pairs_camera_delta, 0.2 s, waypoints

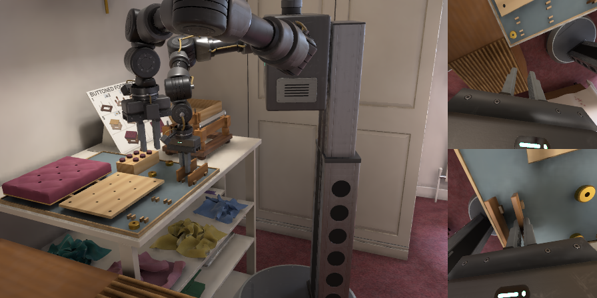R -135 70 1413, 3 94 34, -91 -11 41, 7. L -185 -9 1012, 4 94 33, 87 -19 46, 24. Base. Camera 575, -3 -94 -33

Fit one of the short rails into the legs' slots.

R: position x=-1 y=-16 z=-6 grip=-7 | L: position x=+0 y=+0 z=+0 | base forward=+0 left=+0 turn_left=+0.0
